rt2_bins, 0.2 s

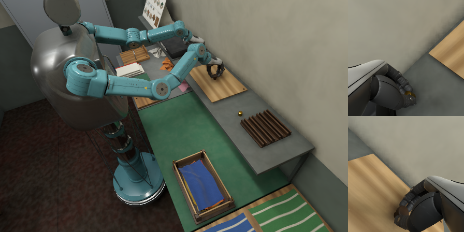R 647 -117 356, 3 -1 -100, 100 0 3, 18, tips 15 30 124, 21 63 125, 4 63 125. L 676 141 347, 4 0 -100, -100 0 -4, 9, tips 15 -37 126, 20 -62 125, 3 -62 126. Base. Camera 171 -943 1064, 16 66 -73, 92 -36 -12

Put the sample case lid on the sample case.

0 128 128 134 128 128 128 245 128 128 128 128 128 128 128 128 128 128 128 136 128 128 128 255 128 128 128 128 128 128 128 128 128 128 128 128
